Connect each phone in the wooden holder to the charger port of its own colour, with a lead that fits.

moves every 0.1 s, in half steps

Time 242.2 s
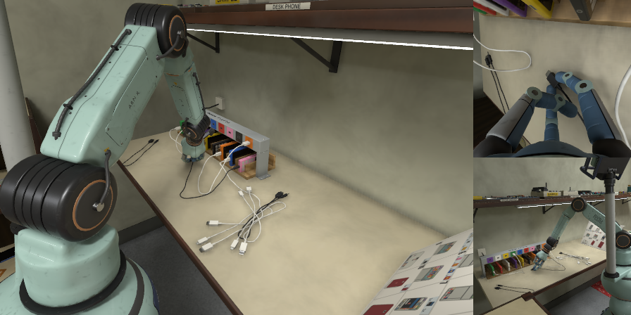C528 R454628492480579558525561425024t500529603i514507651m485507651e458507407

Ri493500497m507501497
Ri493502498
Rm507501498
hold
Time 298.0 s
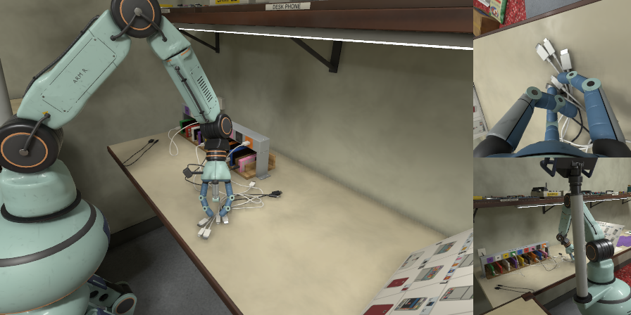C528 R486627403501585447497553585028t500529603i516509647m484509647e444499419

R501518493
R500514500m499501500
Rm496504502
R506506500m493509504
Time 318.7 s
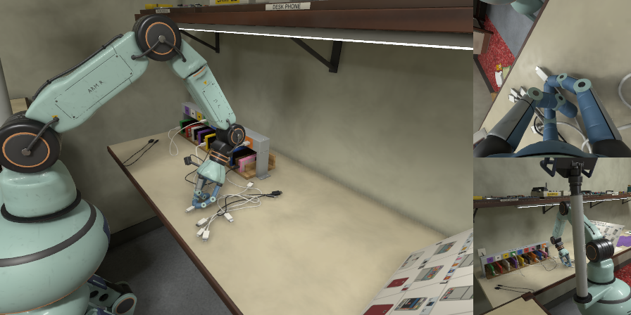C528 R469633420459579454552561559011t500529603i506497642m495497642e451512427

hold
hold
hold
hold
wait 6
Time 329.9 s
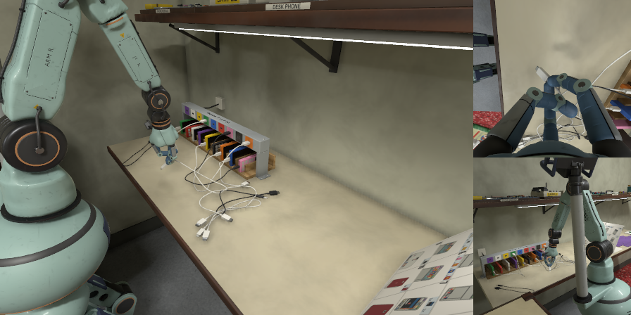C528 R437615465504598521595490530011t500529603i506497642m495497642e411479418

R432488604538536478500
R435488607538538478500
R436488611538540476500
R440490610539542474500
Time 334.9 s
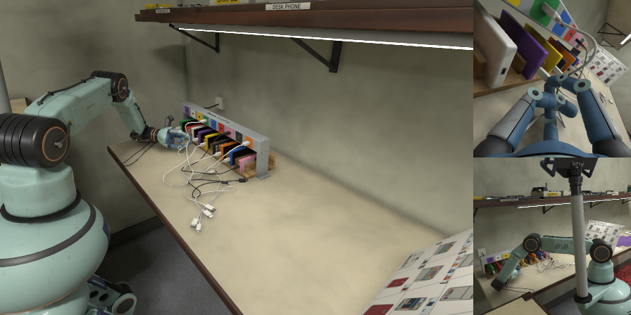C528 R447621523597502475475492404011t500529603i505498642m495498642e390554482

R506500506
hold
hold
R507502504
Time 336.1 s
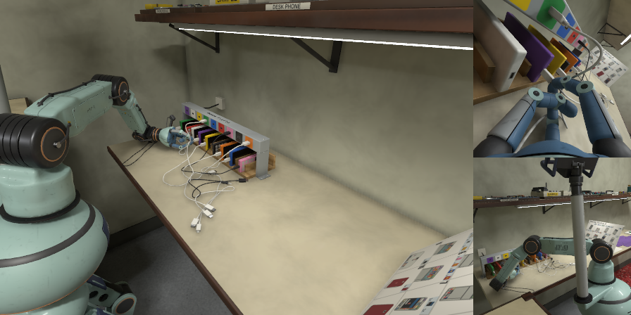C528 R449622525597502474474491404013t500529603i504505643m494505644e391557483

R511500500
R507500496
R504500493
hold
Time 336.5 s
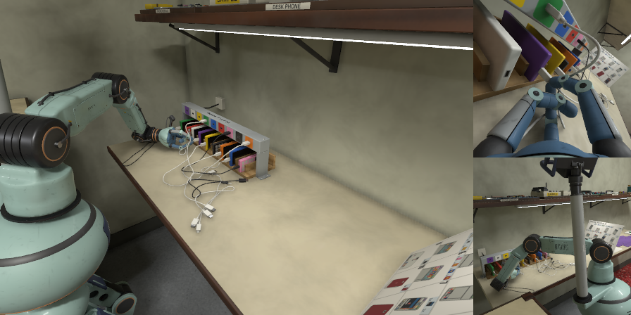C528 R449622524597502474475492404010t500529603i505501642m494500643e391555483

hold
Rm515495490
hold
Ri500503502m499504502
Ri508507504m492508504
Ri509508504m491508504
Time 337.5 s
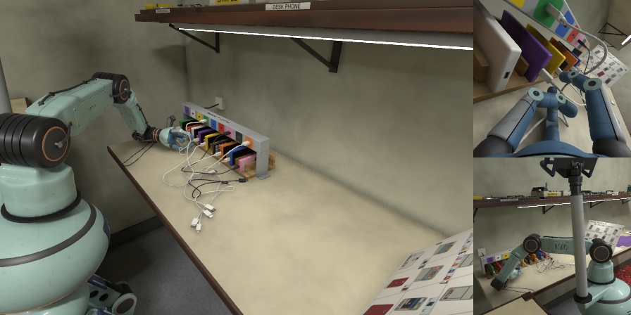C528 R449622524597502475475492404029t500529603i518511648m485509646e391555483

Ri497498499
hold
hold
R476496516i499499500
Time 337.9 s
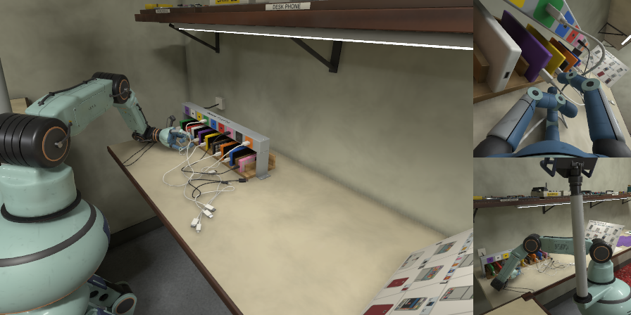C528 R449622524597502475475492404027t500529603i516509647m485509646e391555483

R452490529
R436464508501492504500
R435436472506486508500
R447416440514490511500
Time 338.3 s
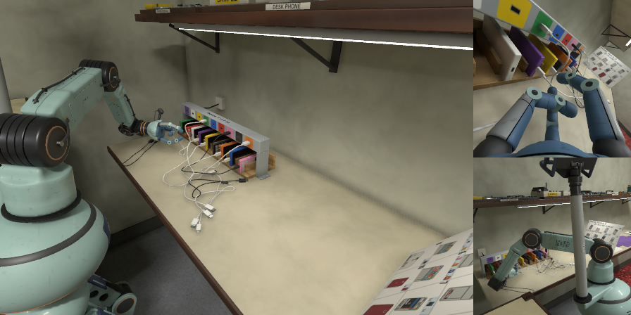C528 R436612523598507481482494402026t500529603i515509647m485509646e384545481

R462414418521496515500
R479418404528502517500
R490424395533508518500m500499500
R502434390536514518500
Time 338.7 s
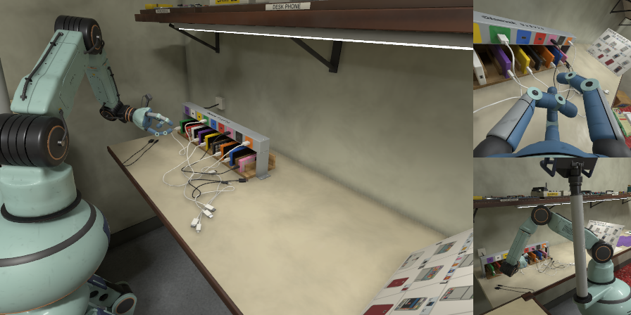C528 R432598506597520484482510402026t500529603i515509647m485509646e383513468

R510442387540520517500
R517450382541526515500
R523456380543532514500
R528466379545538514500
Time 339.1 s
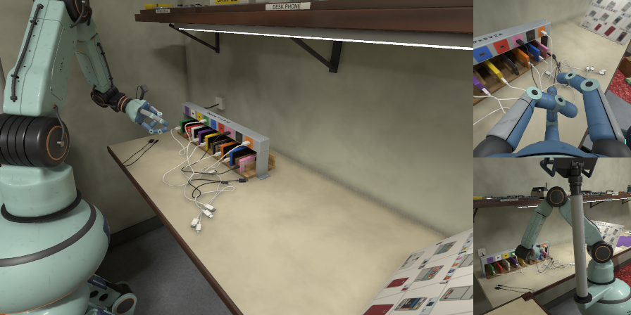C528 R435586478589539477461539416026t500529603i515509647m485508646e388491448

R531474382544542512500
R535484386544546509500
R537492393544550507500
R537498399541552504500
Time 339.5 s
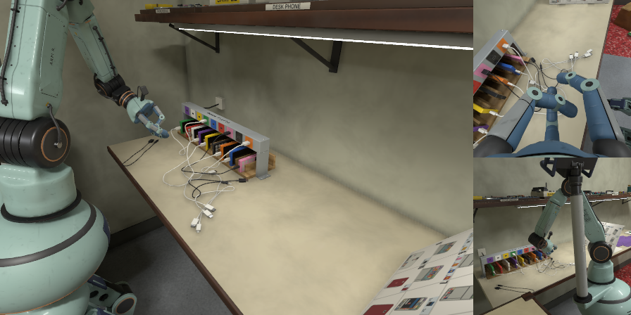C528 R443584454576554465436558451026t500529603i515509647m485508646e394479429

R537504408537552500500
R536510415534556497500
R537514419531558497500
R536520426530558495500
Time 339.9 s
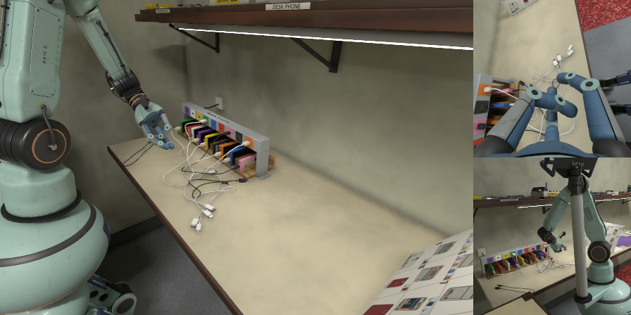C528 R450587435560564451426567496026t500529603i515509647m485508646e399476418

R536524432528558494500
R537528436524558493500
R537532439523560491500
R537540442521560490500
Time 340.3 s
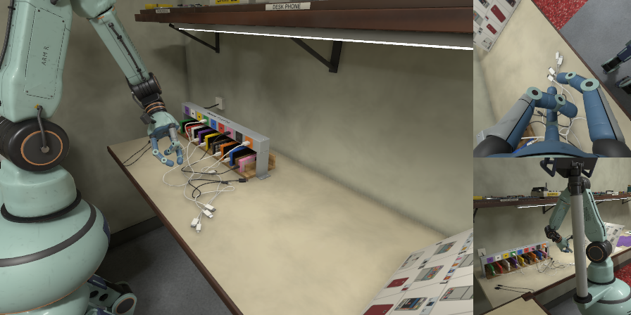C528 R457594420540571442438568540026t500529603i515509647m485508646e405477416

R539546443520560488500
R538552447518562487500
R538558453515560487500
R533564460514556489500
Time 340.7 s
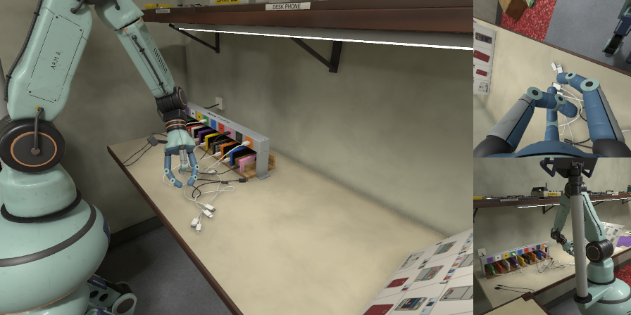C528 R465606409518576437470565570026t500529603i515509647m485508646e418482419

R531568469514552489500
R525562477511542489500
R518552484507530493500
R511542491503518497500
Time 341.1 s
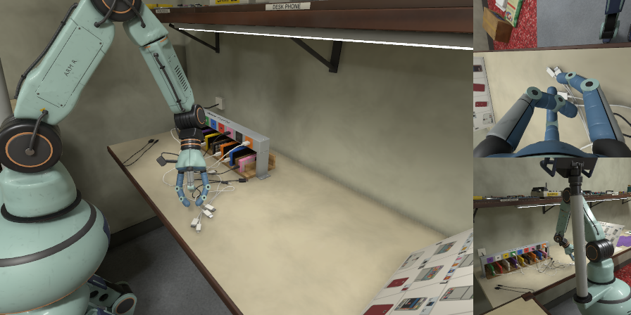C528 R469618405506579439494561579026t500529603i515509647m485508646e431490422

R510536496499508501500
R507522499
R503510497
R499502499500500500500
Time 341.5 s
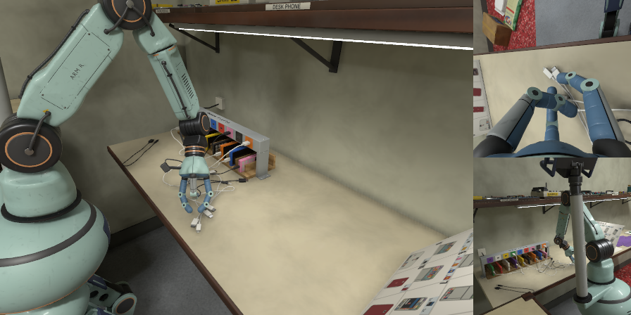C528 R470623404504579438497562579026t500529603i515509647m485508646e436495424

hold
hold
hold
R510506493500502500500
R518512484
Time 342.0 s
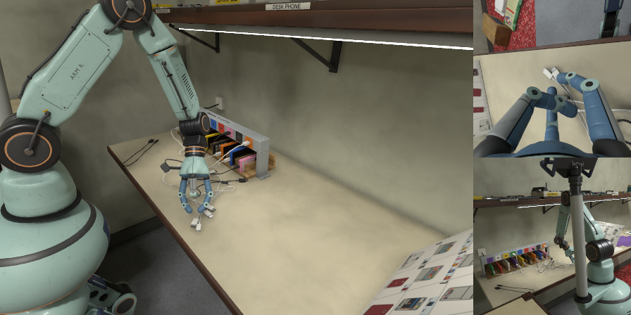C528 R470623404503579438497562579026t500529603i515509647m485508646e437495423

R522516480501504501500
R521516481
R513516490
R506516497
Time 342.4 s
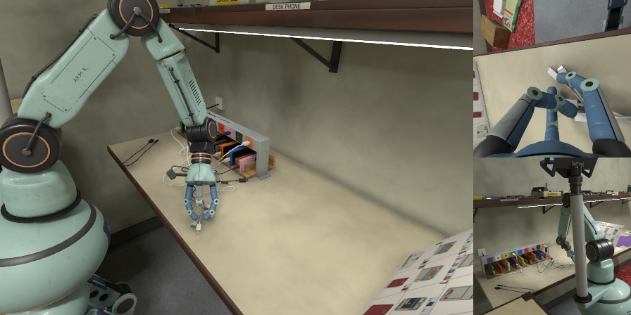C528 R474627400501579439498561579026t500529603i515509647m485508646e441498422

R499510501
R494504500
R487502499i501503501
R479500499i503505502
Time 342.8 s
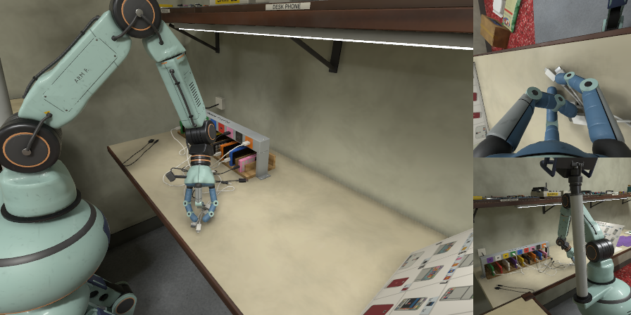C528 R473628400501579439498561579024t500529603i513507646m485508646e442499423

R473500499i505507502
R476502499i507508503
R484502499i509509503
R492500500i508507503
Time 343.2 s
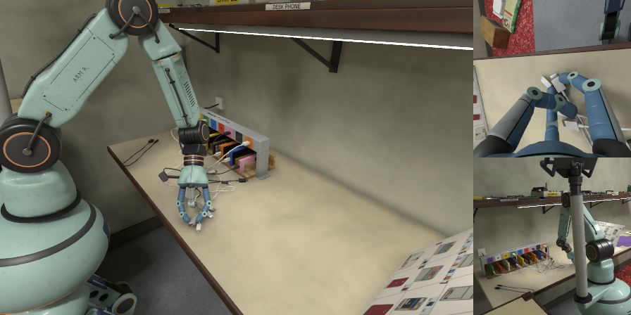C528 R469628400502579439498561579030t500529603i518513648m485508646e440498423

R499492501500502500500i499498500
R503486500i495494499
R520488500i495494498
R534496500
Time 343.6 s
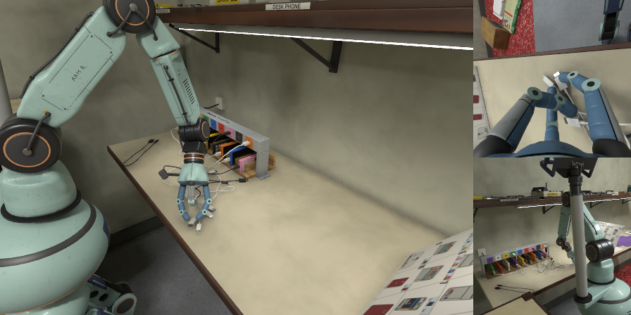C528 R469626400501579439499561579028t500529603i517511648m485508646e439496422

R527500498i498498499
R513500498
hold
hold
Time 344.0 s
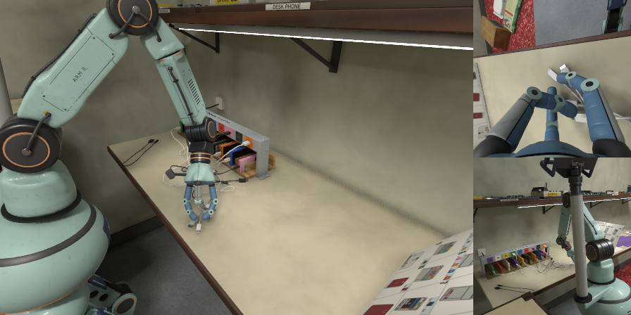C528 R474626400501579439499561579026t500529603i515509647m485508646e441497422

hold
hold
R514504503499498501500
R525508503499496501500
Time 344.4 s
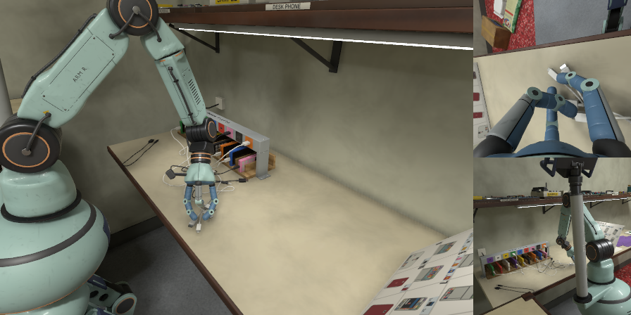C528 R474626400501579439499561579026t500529603i515508647m485508646e441498422

R520510503
R506510500
R494510500
R489508500
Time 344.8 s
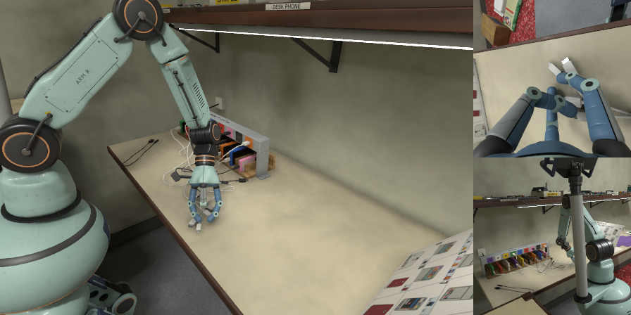C528 R477628400501579438497562579026t500529603i515508647m485508646e443500423

R487506502
R486504500i502502501
R483504497i505504502
R483502497i508507503
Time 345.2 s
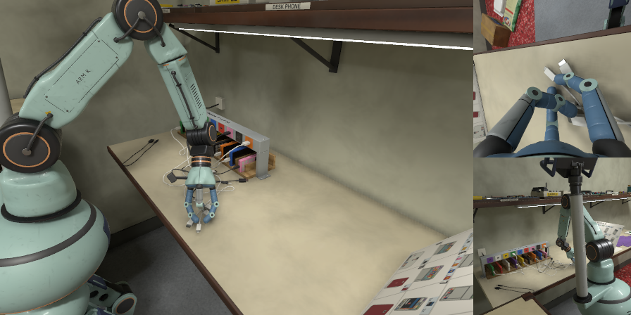C528 R474629400502579438497562579023t500529603i512506645m485508646e442500423

R487502499i511510505
Ri513512506
R503502500i515514506
R507502499i517516506
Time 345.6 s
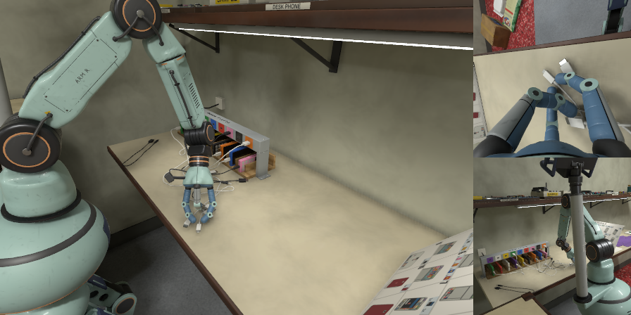C528 R473629400502579438497562579025t500529603i514507646m485508646e442499423

R506504500i517517505
Ri514517505
R500506500i511517504
Ri508517504
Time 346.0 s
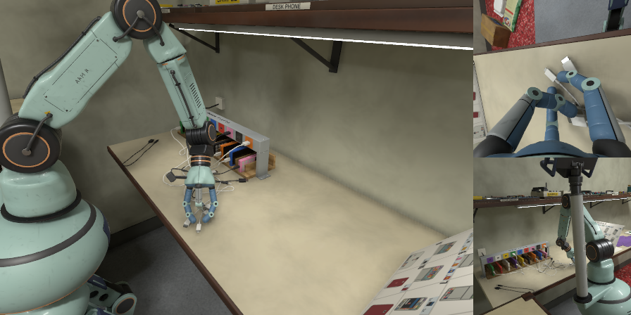C528 R474629400501579438497562579028t500529603i518508647m485508646e442499423

Ri505518503
Ri503518502
R500506500500500497500i501517502
R497502500500500489500i499517502
R493498501501500482500i500514502
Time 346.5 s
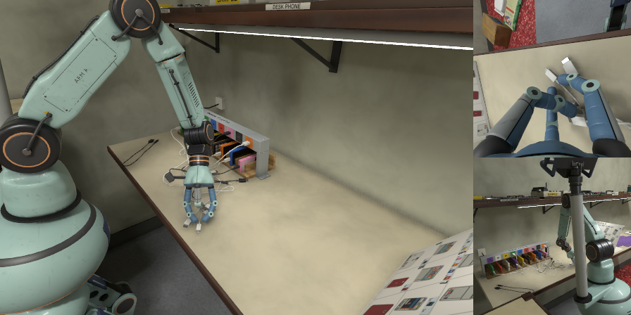C528 R474628400503579438498562579027t500529603i514512647m485508646e441499423

R483500500501500484500i502511502
R477502500i506505503
R476502499i513498503
R477502497i512490501
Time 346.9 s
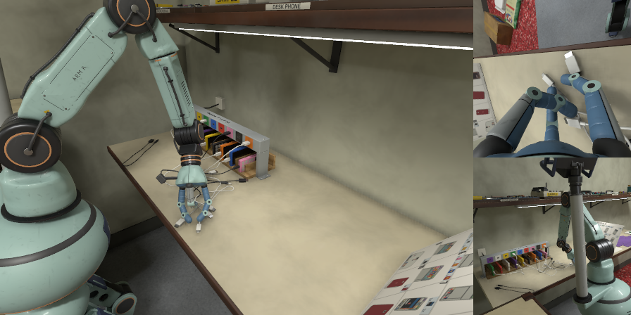C528 R469628400509579439502561579030t500529603i518514649m485508646e439497424

R484502499i508485498
R494500500i498494498
R501494501i493500499
R507488501500500503500i493504499
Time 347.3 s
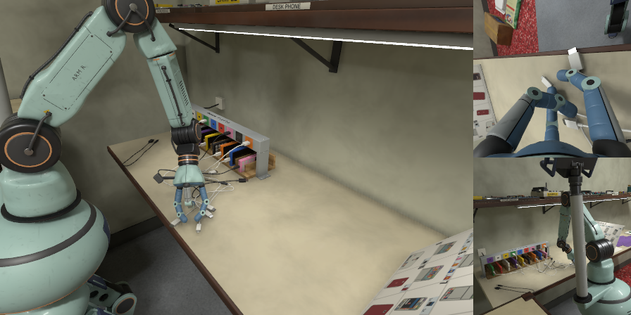C528 R468627400509578439502561579027t500529603i518507647m485508646e438496424

R523492500500500508500
R538500498499500516500
R531504500499500513500
R514502500500500506500
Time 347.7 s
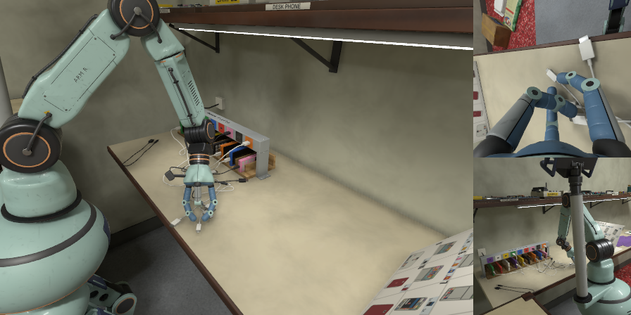C528 R474627400502579438497562579026t500529603i515508646m485508646e441498423

R503500500
hold
hold
hold
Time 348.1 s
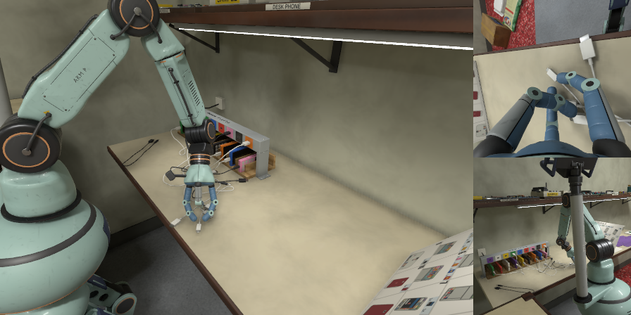C528 R474627400502579438497562579026t500529603i515508646m485508646e441498422

R499506499
R500514497
R500518497
R500520500
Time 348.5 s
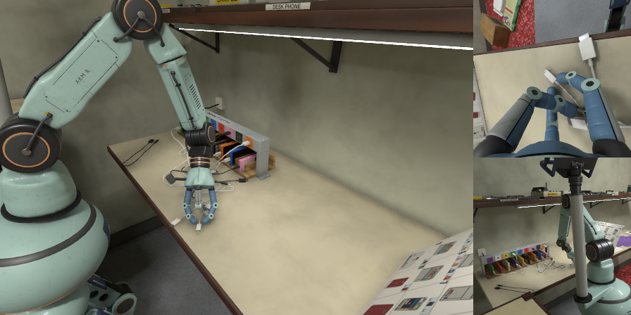C528 R474629399502579438497562579026t500529603i515508646m485508646e443500423

R500516500
R500512500i500502501m500502501
R500512497i499506503m499506503
R500512497i500511504m499511504
Ri501516505m498516505
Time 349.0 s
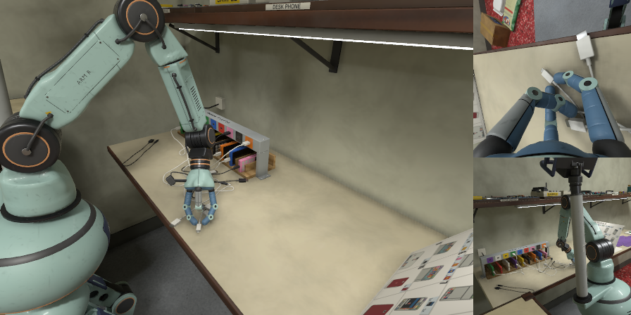C528 R474631400502579438497562579022t500529603i513504645m486504645e443501424

Ri503521506m496521506
Ri505526505m495526505
hold
Ri490496497m510496498
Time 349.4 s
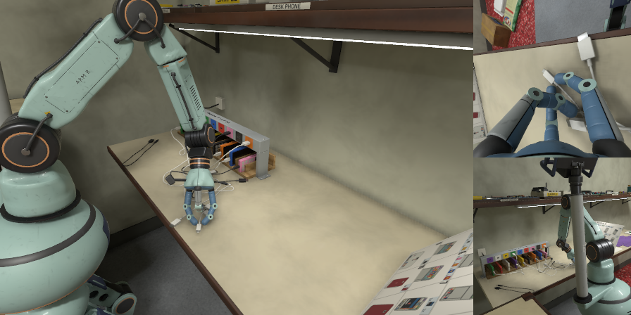C528 R474630399502578438497562578023t500529603i513506646m486507647e443501424

Ri480490487m520490488
hold
Ri490496493m510498494
Ri487496492m513497492
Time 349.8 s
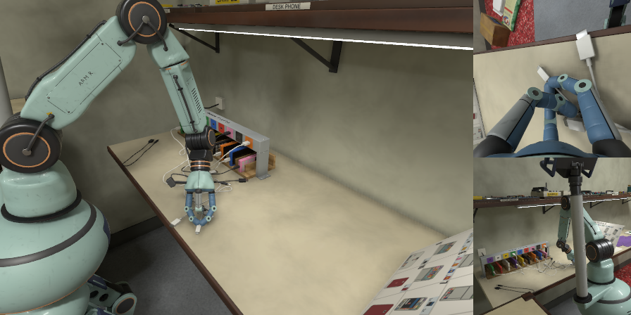C528 R474632399502579438497562579010t500529603i505499641m494498642e444502424

hold
hold
hold
hold
hold
